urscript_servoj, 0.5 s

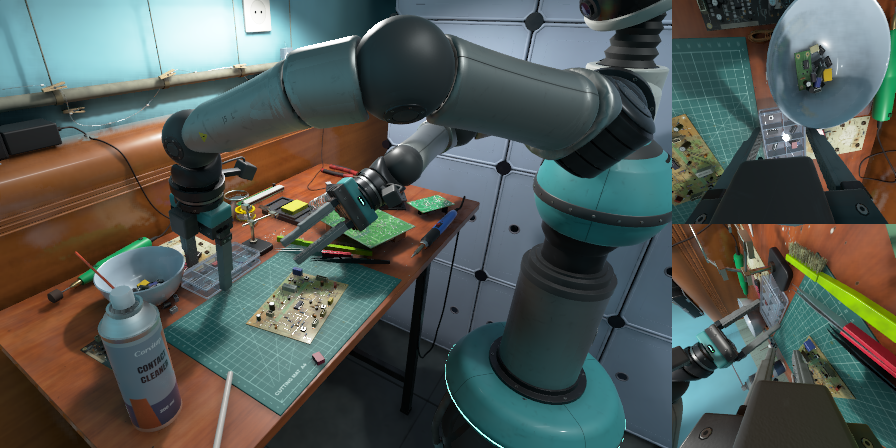R joints 70 -11 -93 87 -157 39 -10, 357 361 54, 36 83 -43, -55 -19 -82, 24. L joints -52 122 22 70 130 -57 82, 457 453 23, 19 -9 -98, 98 5 19, 63. Torso joints 16. Camera -8 768 390, 51 -72 -47, -82 -58 0
servoj([1.2248, -0.1837, -1.6166, 1.5110, -2.7360, 0.6842, -0.1807]) # right
rq_move(179) # right
servoj([-0.9078, 2.1302, 0.3818, 1.2229, 2.2613, -0.9889, 1.4369]) # left
rq_move(55) # left
set_torso([0.016])

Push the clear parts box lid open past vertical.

servoj([1.2220, -0.2027, -1.6202, 1.4716, -2.7310, 0.6643, -0.1888]) # right
servoj([-0.7359, 2.0845, 0.2743, 1.3799, 2.1706, -0.9721, 1.6102]) # left
rq_move(87) # left
